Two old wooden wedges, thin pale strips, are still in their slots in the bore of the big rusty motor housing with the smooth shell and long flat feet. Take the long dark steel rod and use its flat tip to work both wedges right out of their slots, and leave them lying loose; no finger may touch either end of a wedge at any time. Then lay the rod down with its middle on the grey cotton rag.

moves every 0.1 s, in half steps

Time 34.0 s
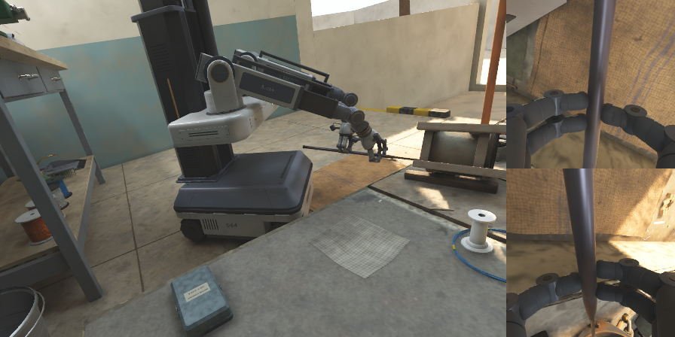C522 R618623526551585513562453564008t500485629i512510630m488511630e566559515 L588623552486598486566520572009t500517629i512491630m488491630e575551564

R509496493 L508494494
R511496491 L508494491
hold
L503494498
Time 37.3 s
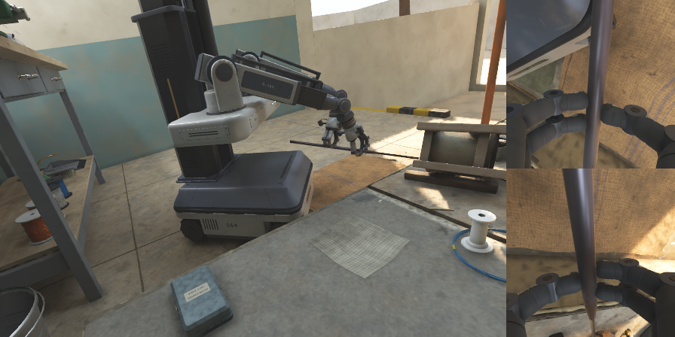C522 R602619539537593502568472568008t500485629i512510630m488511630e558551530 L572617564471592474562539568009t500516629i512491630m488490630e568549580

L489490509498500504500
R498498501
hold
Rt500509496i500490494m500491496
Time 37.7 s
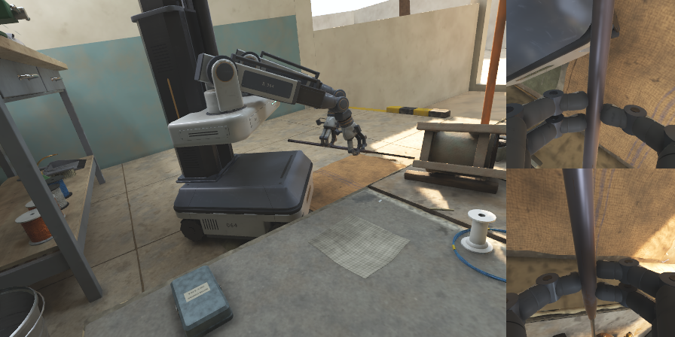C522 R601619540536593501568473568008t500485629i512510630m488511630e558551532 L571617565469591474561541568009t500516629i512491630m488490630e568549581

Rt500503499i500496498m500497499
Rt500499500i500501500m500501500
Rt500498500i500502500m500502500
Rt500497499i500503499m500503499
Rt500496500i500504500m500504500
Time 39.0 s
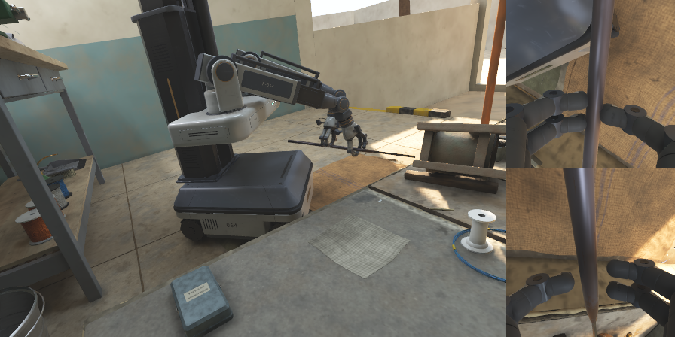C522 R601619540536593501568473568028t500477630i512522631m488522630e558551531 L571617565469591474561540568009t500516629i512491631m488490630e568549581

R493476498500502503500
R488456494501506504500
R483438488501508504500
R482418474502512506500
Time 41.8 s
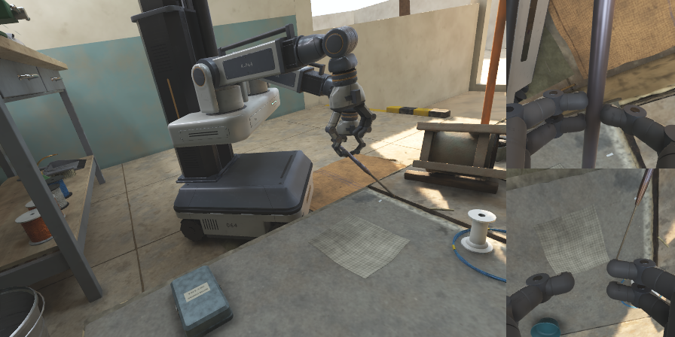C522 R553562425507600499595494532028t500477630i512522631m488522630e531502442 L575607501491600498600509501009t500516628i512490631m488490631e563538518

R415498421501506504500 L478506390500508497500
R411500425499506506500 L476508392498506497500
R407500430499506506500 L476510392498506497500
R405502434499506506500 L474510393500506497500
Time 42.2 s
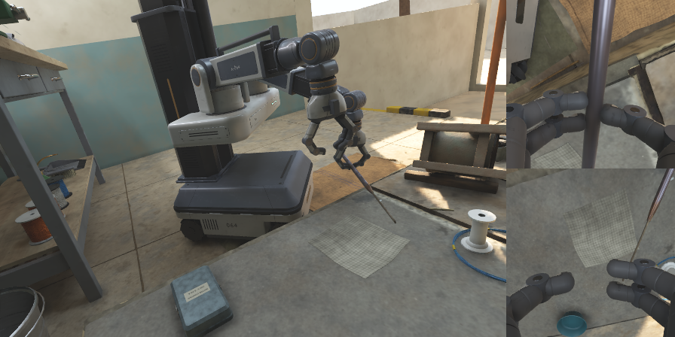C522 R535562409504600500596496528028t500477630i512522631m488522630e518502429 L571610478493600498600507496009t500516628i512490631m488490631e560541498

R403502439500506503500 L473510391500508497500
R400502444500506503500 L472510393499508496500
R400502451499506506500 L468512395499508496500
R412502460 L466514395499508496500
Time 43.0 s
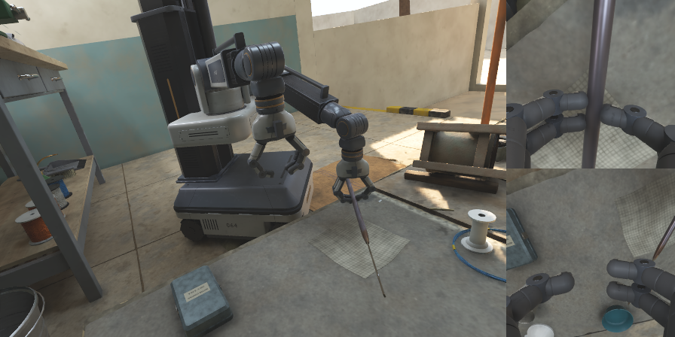C522 R504564392500600500598500522028t500477630i512522631m488522630e496503416 L557618436498600500599502484009t500516629i512490631m488490631e549549458

L476508443499508498500
L483504462499506498500
L487500477
hold
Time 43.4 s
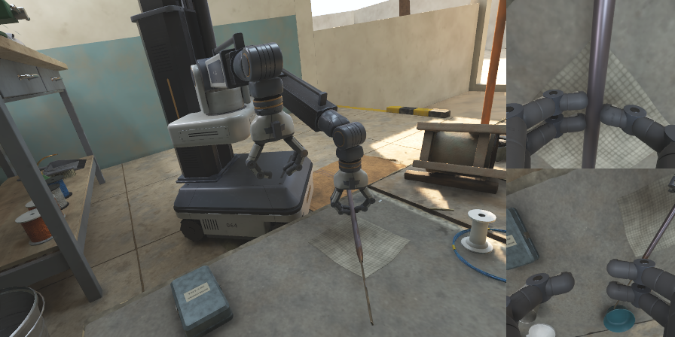C522 R503564392500600500598500522028t500477630i512522631m488522630e496503416 L553620427500600500598500479009t500516629i512490631m488490631e545551449

hold
R498496501 L501492502
hold
hold
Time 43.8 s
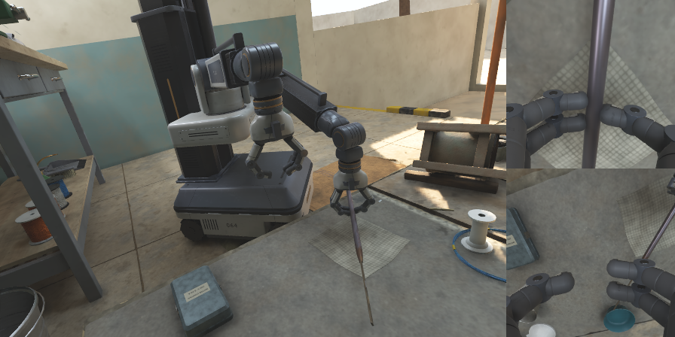C522 R503564392500600500598500522028t500477630i512522631m488522630e495503416 L553620426500600500598500479009t500516629i512490631m488490631e545551449

hold
hold
L500492503
hold
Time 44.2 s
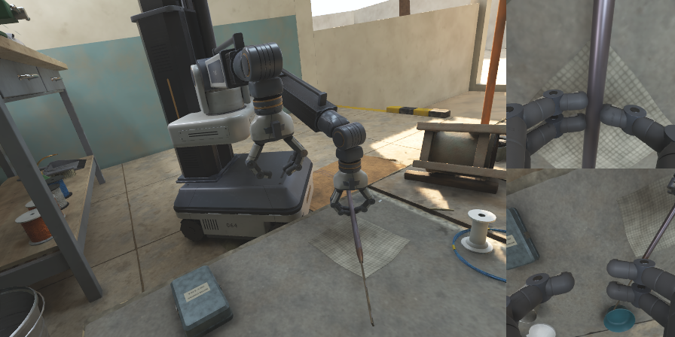C522 R503564392500600500598500522028t500477630i512522631m488522630e495503416 L553620426500600500598500479009t500516629i512490631m488490631e545551449

hold
hold
R501502502 L500498500
R501516502e500518500 L500512500e499516498
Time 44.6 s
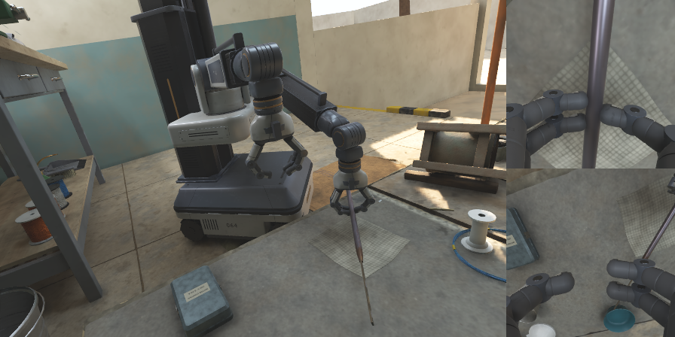C522 R503564392500600500598500522028t500477630i512522631m488522630e496503416 L553620426500600500598500479009t500516629i512490631m488490631e545551449

R498532501e500534500 L500528500e499532498
R498542501e498544501 L498538501e498542501
R498536501e500540500 L500534500e500538500
R501526502e500532500 L500524500e498528501
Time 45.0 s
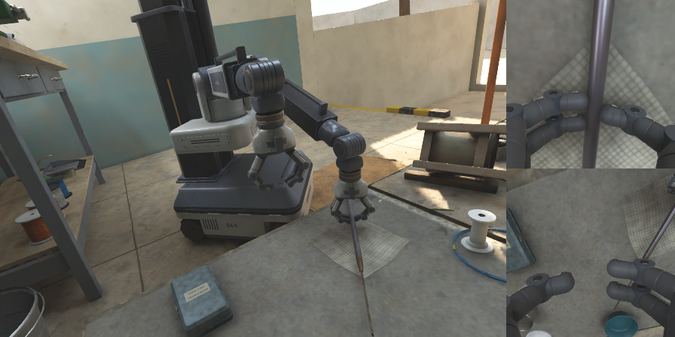C522 R503572392500600500598500522028t500477630i512522631m488522630e495511416 L553628426500600500598500479009t500516629i512490631m488490631e545559449

Re500516500 Le500510500
Lt500488492i500511493m500511493
hold
hold
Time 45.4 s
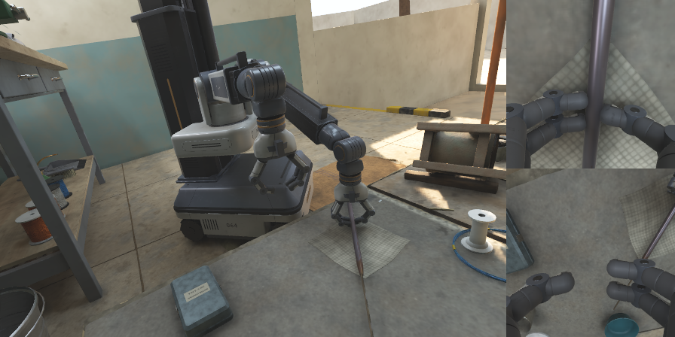C522 R503574392500600500598500522028t500477630i512522631m488522630e496513416 L553630426500600500598500479009t500516629i512490631m488490631e545561449

R498498501
hold
L498498501
L498502501
L500504500
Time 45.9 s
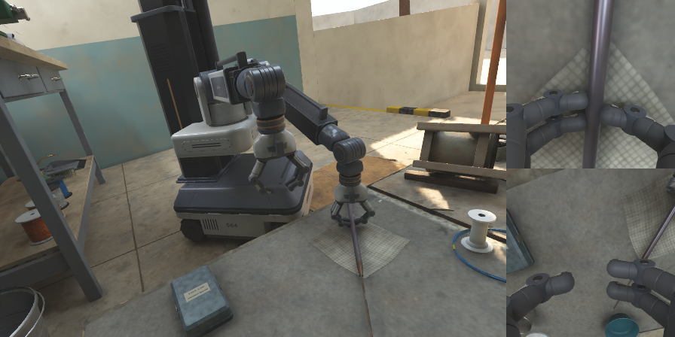C522 R503574392500600500598500522028t500477630i512522631m488522630e495513416 L553631426500600500598500479009t500516629i512490631m488490631e545562449

L501502502
L501502502
L500504500
L500504500
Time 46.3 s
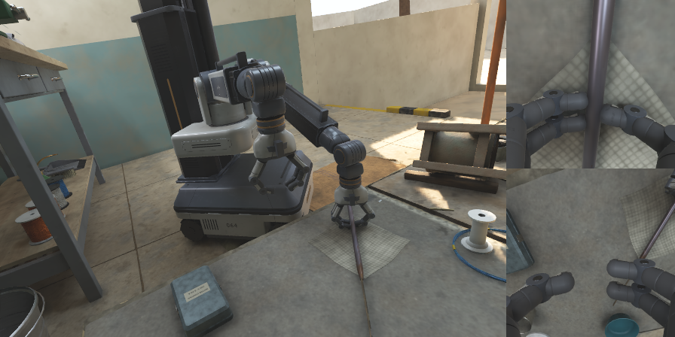C522 R503574392500600500598500522028t500477630i512522631m488522630e496513416 L553633426500600500598501479009t500516628i512490631m488490631e545563449

L500504500t500486492i500513493m500513493
L500492500
L500492500
hold
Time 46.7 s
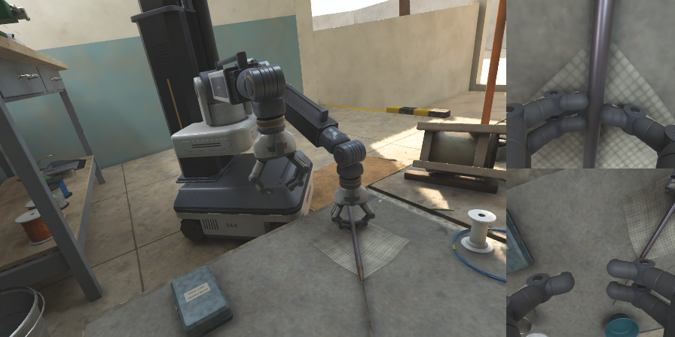C522 R503574392500600500598500522028t500477630i512522631m488522630e496513416 L553633426500600500598500479008t500516629i512491631m488490631e545563449

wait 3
L500498500i500512493
Lt500492495i500504496m500505496
Lt500502500i500493499m500493499
Lt500508501i500487500m500487500
Lt500509501i500487500m500487500
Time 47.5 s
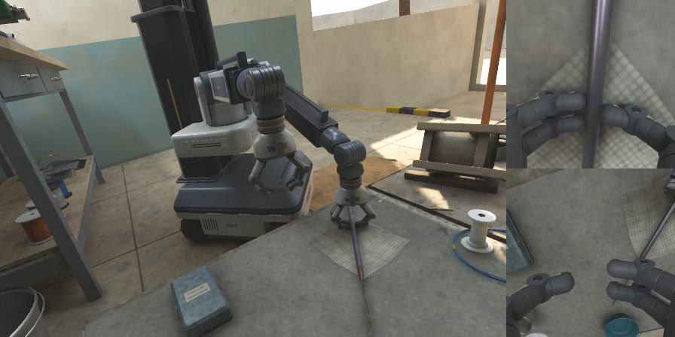C522 R503574392500600500598500522028t500477630i512522631m488522630e496513416 L553633426500600500598500479016t500518629i512485630m488485630e545563449

hold
Li500496500m500496500
Lt500501500m500499500
hold
Lt500499500
L500496503
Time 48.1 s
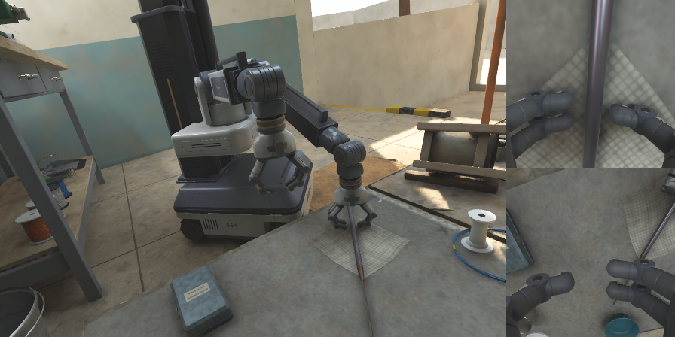C522 R503574392500600500598500522028t500477630i512522631m488522630e495513416 L553633426500600500598500479031t500525629i512477630m488476631e545563449

L500486503
L500472500
L502450499
L500430500
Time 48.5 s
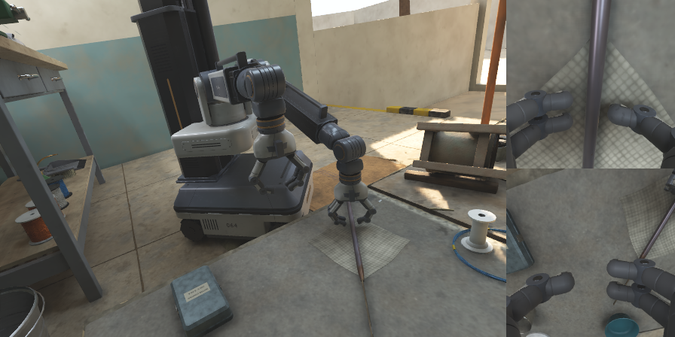C522 R503574392500600500598500522028t500477630i512522631m488522630e496513416 L553628426500600500598500479031t500524629i512477630m488476631e545559449

L500412500
L498410501
L500424500
L501446502
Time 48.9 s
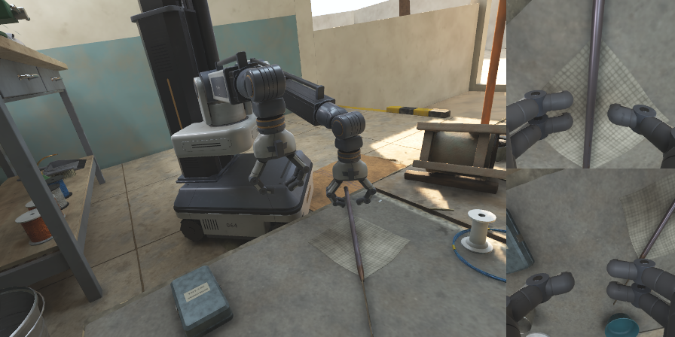C522 R503574392500600500598500522028t500477630i512522631m488522630e496513416 L553611426500600500598500479031t500524629i512477630m488476631e545545450

L501472502
hold
L500498500
hold
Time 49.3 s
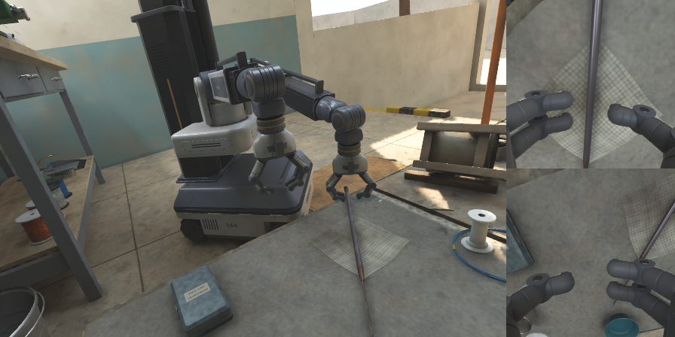C522 R503574392500600500598500522028t500477630i512522631m488522630e496513416 L553608426500600500598500479031t500524629i512477630m488476631e545542450

hold
hold
hold
hold
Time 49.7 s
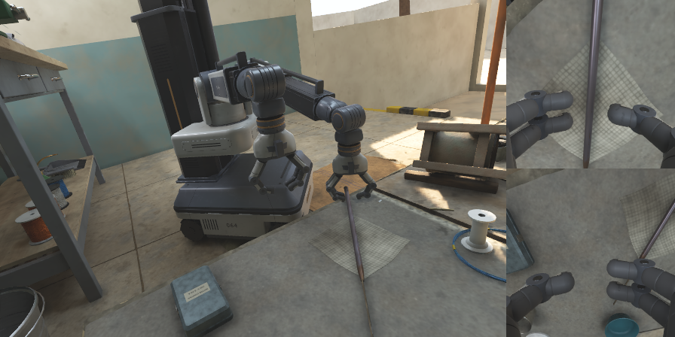C522 R503574392500600500598500522028t500477630i512522631m488522630e496513416 L553608426500600500598500479031t500524629i512477630m488476631e545542450

hold
hold
hold
hold
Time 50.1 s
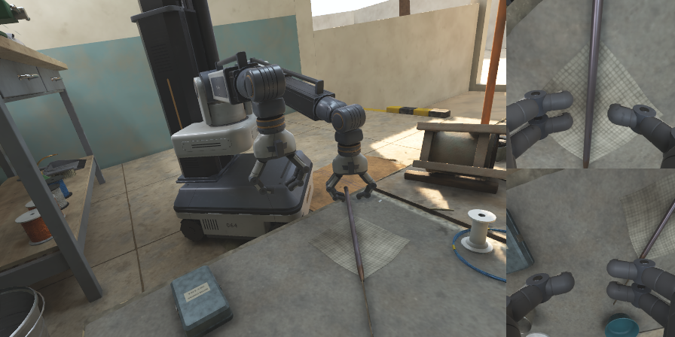C522 R503574392500600500598500522028t500477630i512522631m488522630e496513416 L553608426500600500598500479031t500524629i512477630m488476631e545542450

done
